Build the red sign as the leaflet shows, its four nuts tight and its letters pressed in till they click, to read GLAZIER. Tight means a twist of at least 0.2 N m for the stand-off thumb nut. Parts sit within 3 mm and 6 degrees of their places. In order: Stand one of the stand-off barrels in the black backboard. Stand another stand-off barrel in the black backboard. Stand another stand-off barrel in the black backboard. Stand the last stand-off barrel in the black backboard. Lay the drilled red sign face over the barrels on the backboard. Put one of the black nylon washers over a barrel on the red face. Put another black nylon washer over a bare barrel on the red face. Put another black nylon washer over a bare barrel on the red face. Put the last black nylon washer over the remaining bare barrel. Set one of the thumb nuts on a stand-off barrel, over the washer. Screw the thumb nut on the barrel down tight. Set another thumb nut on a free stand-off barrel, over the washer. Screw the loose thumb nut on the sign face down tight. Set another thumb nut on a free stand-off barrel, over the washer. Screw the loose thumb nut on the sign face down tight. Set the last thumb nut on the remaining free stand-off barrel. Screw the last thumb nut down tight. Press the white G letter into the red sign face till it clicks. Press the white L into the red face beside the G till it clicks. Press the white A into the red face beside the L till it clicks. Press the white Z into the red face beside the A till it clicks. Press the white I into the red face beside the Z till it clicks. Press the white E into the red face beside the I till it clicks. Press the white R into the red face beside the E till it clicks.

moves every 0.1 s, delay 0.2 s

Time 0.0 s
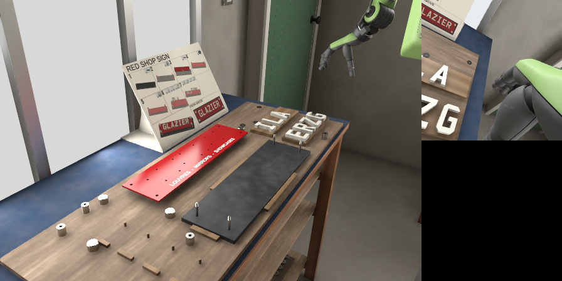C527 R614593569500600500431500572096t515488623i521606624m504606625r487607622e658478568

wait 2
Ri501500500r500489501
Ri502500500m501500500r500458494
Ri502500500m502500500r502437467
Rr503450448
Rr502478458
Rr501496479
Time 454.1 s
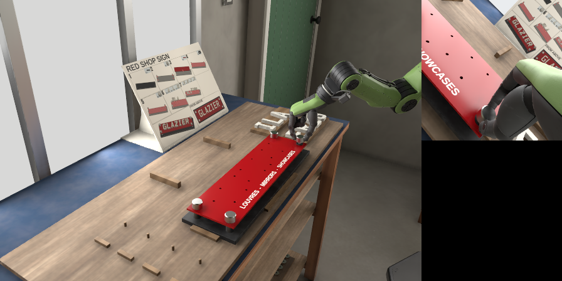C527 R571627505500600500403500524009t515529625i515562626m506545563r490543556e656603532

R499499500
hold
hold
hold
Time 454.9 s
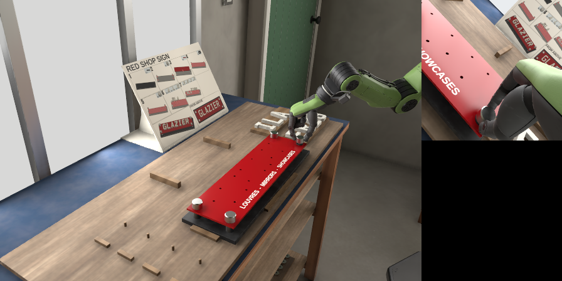C527 R571627505500600500403500524010t515528625i515561626m506544563r490543556e656603532

R501479500500502501500
R501484500
R500494500
hold
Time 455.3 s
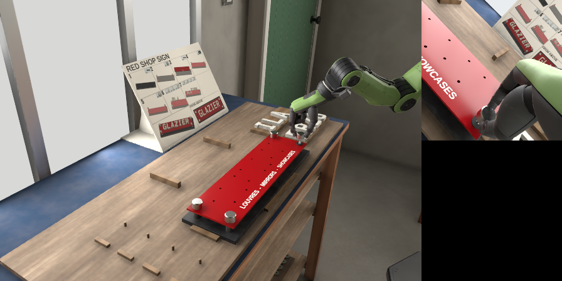C527 R571622505499600500403499526010t515528625i515561626m506544563r490543556e655602532

hold
R500501500
R500503500
R500505500
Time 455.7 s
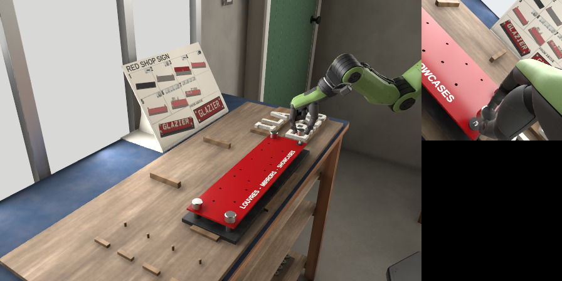C527 R571621505499600500403499526010t515528625i515561626m506544563r490543556e655602532

R501505500
R500505500
R500505500500500500500
R500505500
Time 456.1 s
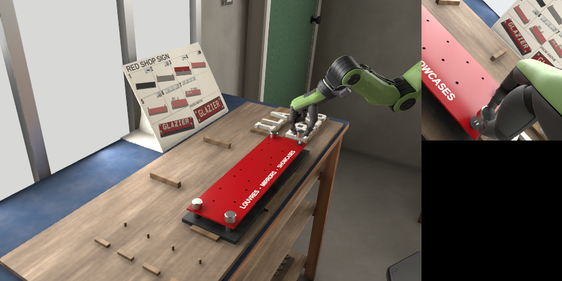C527 R571623505500600500403500526010t515528625i515561626m506544563r490543556e655602532

R500505500500499500500
R500505500
R500505500
R500505500
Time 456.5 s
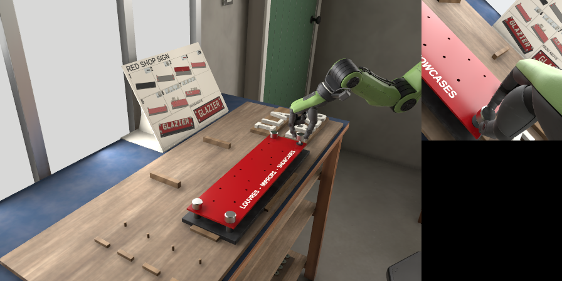C527 R571625505500600500403500525010t515528625i515561626m506544563r490543556e656603532

R500506500
R501506500
R500500500500500500500
hold
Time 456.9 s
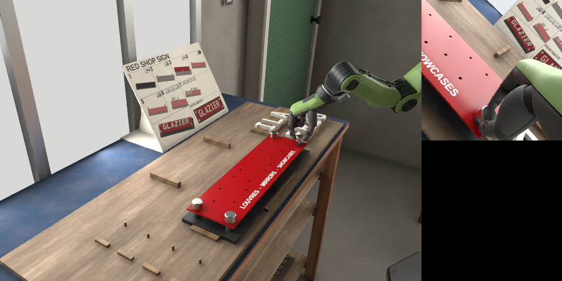C527 R570627505499600500403499525009t515529625i515561626m506544563r490543556e656603532

hold
hold
hold
hold
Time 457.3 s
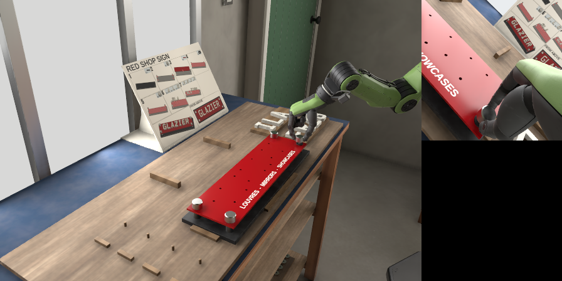C527 R570627505499600500403499525009t515529625i515562626m506544563r490543556e656603532

R501491500501501499500
R501482500501501498500
R500485499
R500494499t500515496i502486496m500501500
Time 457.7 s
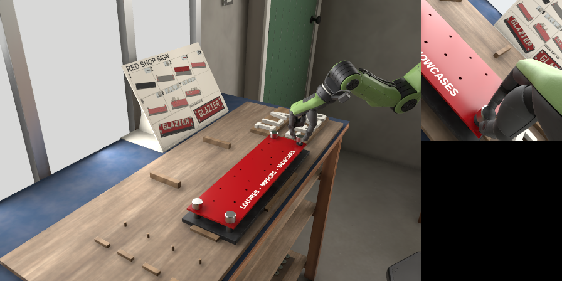C527 R571625505500600500403500526009t515529625i515562626m506544563r490543556e656603532

R500499500
hold
hold
R500502500
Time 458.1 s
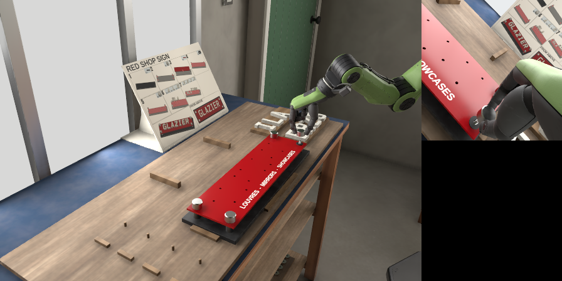C527 R571622505501600501403501526009t515529625i515562626m506545562r490543556e654602532

R500504500
R501505500
R501505499
R501505499
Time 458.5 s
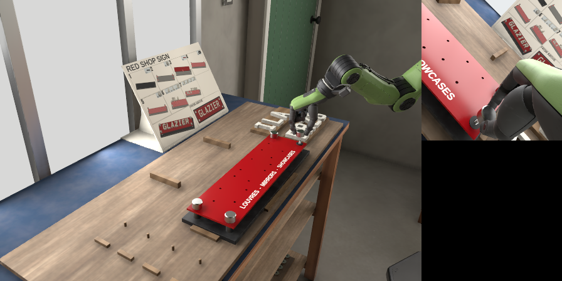C527 R571623505501600501403501526009t515529625i515562626m506545562r490543556e655602532

R500505500500499501500
R500505500
R501505500
R501505499
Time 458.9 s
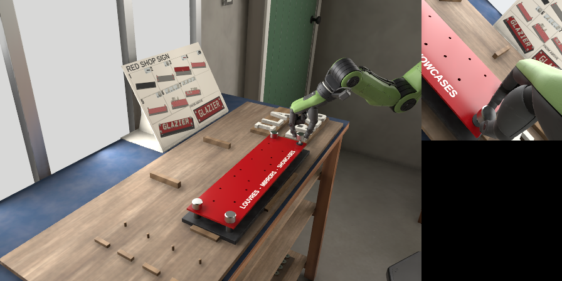C527 R571625505500600500403500525009t515529625i515562626m506545562r490543556e656603532

R500505499
R500505500500500500500
R500505500
hold
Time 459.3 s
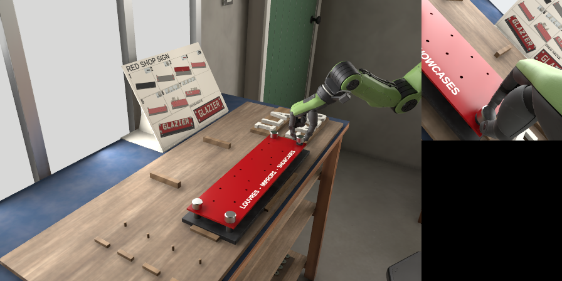C527 R571627505500600500403500525010t515529625i515562626m506545562r490543556e657603532

Rt502515495
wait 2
Rt500506499i501494498m500500501r500500501
Rt500496500i500504500m500500502r500499502
Rt498496500i501505500m500500503r500499503
Rt493498500i506503500
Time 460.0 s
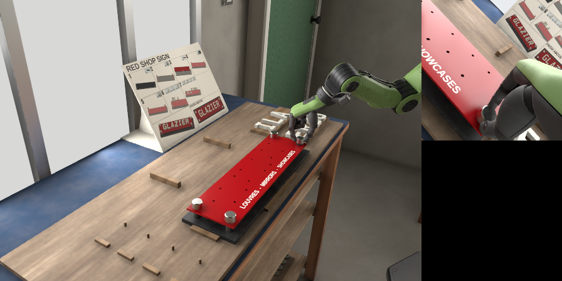C527 R571628505500600500403500525010t515528624i515562626m506545563r490543556e657604532

Rt488502500i511498500m500500502r500500502
Rt487506500i513494500m500499502
Rt491508500i509493500r500500501
Rt499509500i502491499m500500502r500500501
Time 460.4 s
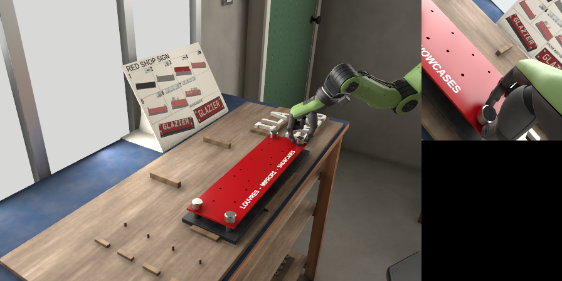C527 R571628505501600500403501525015t508526625i522565626m506545565r490542559e657604532

Rt507511500i495489498
Rt511512499i493487496r500500501
Rt511507500i494490497
Rt511506499
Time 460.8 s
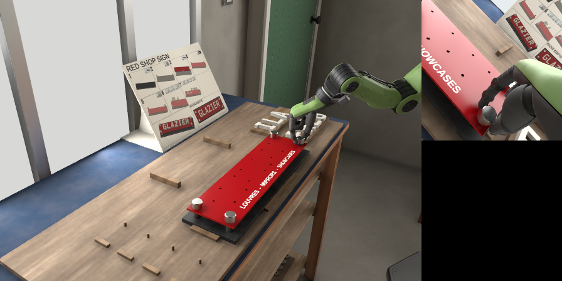C527 R571628505500600500403500525000t502536625i529557626m506545568r490542560e657604532

Ri494490496r500500501
Rt511508498i494490496m500500501
Rt511508497i493490495
Rt511510497
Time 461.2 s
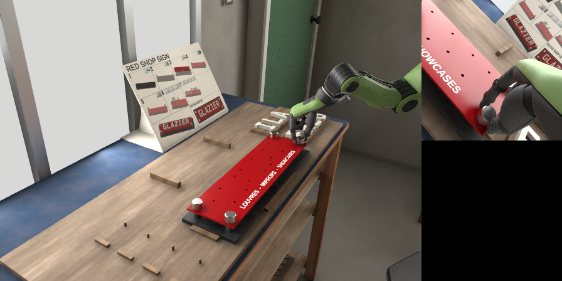C527 R571628505500600500403500525004t505533625i526559627m506545568r490542561e657604532

Rt511511497i495489496
Rt510512496i496488496
Rt509513496
Rt503499500i498501500
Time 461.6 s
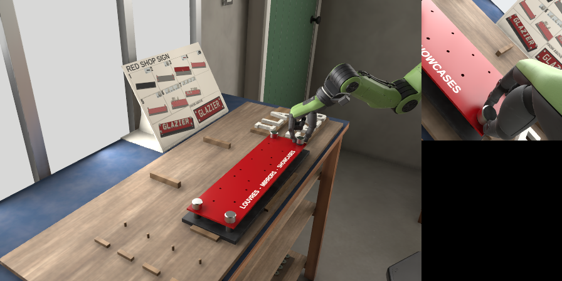C527 R571628505500600500403500525008t510530625i520561626m506545569r490542562e657604532

Rt501497500i499504500
Rt500496500i500505500
Rt496498500i504503500
Rt491501500i510499500
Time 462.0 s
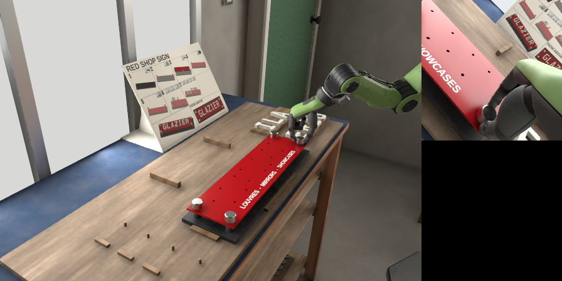C527 R571628505500600500403500525014t514526625i515564626m506545569r490542562e657604532

Rt487506500i513495500
Rt488508500i511493500
Rt495509499i504492499
Rt504511499i497490498
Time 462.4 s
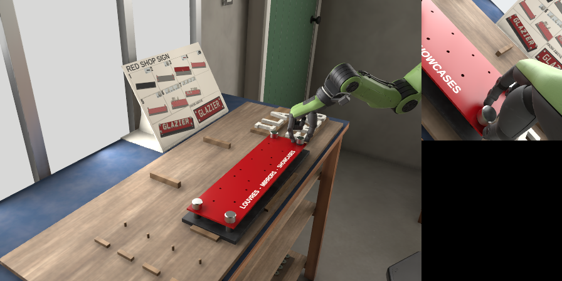C527 R571628505500600500403500525011t503528625i527563626m506545569r490542562e657604532

Rt510512499i493487497
Rt512507500i494490497
Ri494490497
Rt511506499
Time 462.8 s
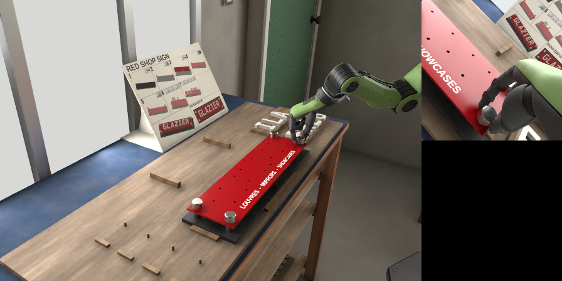C527 R571628505500600500403500525000t502536625i528557627m506545569r490542562e657604532

Rt511507498i494490496
Rt511508497i494490495
Rt511509497i494489495
Rt511510497
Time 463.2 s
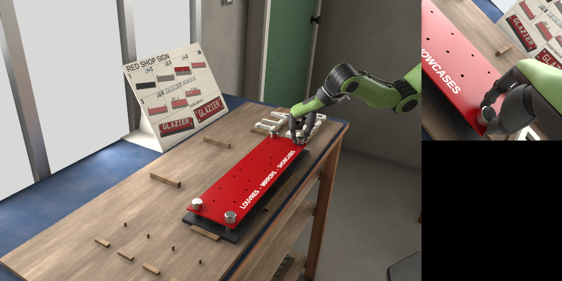C527 R571628505500600500403500525005t505533625i524559627m506545569r490542562e657604532

Rt510512497i496488496
Rt510512496
Rt504499500i497501500
Rt502497500i499503500
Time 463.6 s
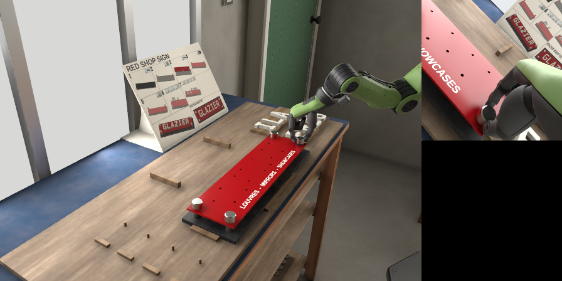C527 R571628505500600500403500525008t510530625i518561626m506545569r490542562e657604532

Rt502496500i500505500
Rt499497500i502504500
Rt493500500i507501500
Rt488504500i512497500
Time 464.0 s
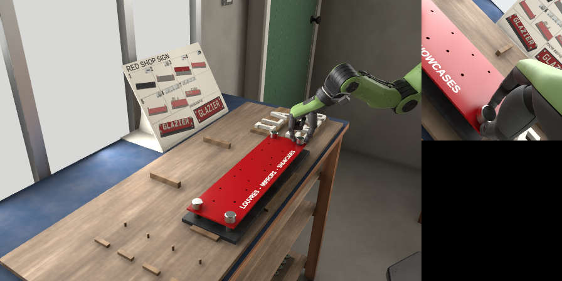C527 R571628505500600500403500525013t514526625i515564626m506545569r490542562e657604532

Rt487507500i513493500
Rt492508499i507493499
Rt501509499i500491498
Rt508512499i494488497
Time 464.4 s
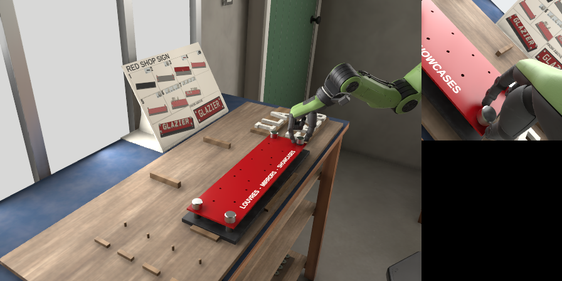C527 R571628505500600500403501525009t500529625i530561627m506545569r490542562e657604532

Rt510512499i492487497
Rt511507500i494490497
Ri495490496
Rt511507499i495490496
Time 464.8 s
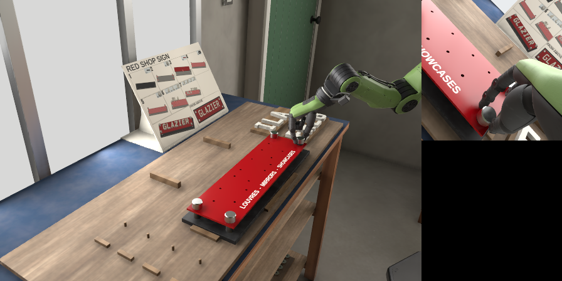C527 R571628505500600500403500525001t502536625i527558627m506545569r490542562e657604532

Rt511507498i494490496
Rt512508497i494489495
Ri495489495
Rt511511497i495488496
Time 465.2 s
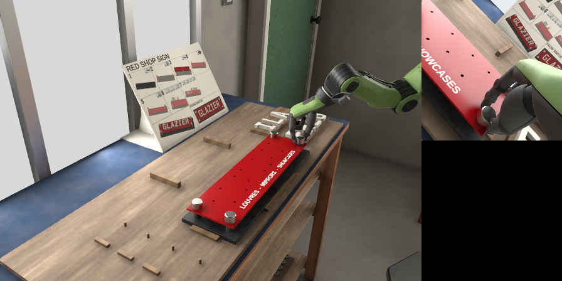C527 R571628505500600500403500525005t505533625i524560627m506545569r490542562e657604532

Rt510512497
Rt509512496i498488496
Rt504497500i499502500
Rt502495500i499505500
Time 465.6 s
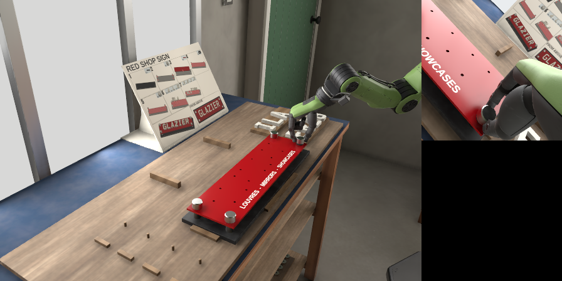C527 R571628505500600500403500525008t511530625i516561626m506545569r490542562e657604532

Rt501495500i501505500
Rt496498500i505503500
Rt490502500i511498500
Rt487506500i513494500
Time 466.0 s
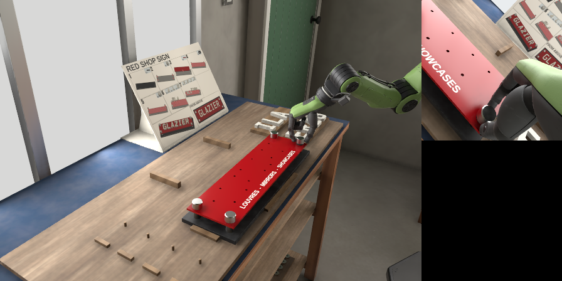C527 R571628505500600500403500525015t513525625i516566626m506545569r490542562e657604532

Rt490508500i510492500
Rt497509500i502492499
Rt506511499i496489497
Rt510512498i493487496
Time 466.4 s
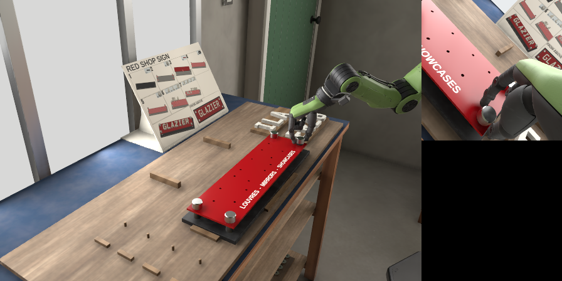C527 R571628505501600500403501525009t501530625i530561626m506545569r490542562e657604532

Rt511507499i493489497
hold
Rt511506499i494490496
Rt511507498i494490495
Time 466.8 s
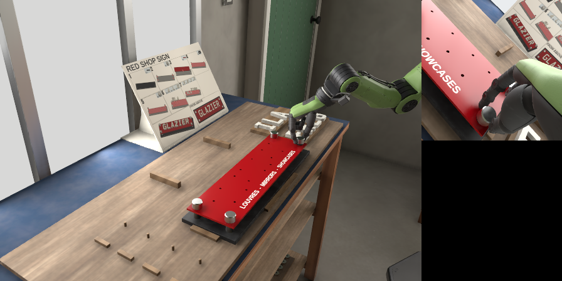C527 R571628505500600500403500525002t503535625i527558627m506545569r490542562e657604532

Rt511508498i494489495
Rt511509497i494489495
Rt511510497
Rt511511497i497488496
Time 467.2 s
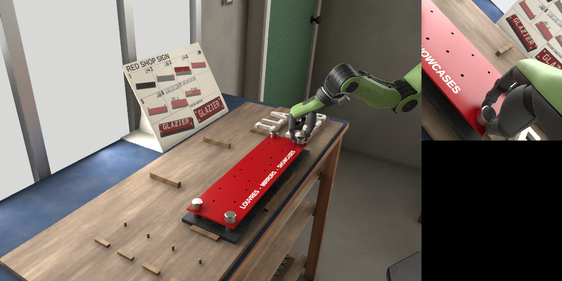C527 R571628505500600500403500525006t506532625i523560626m506545569r490542562e657604532

Ri498489497
Rt505499500i497502500
Rt503496500i498505500
Rt502495500i499506500
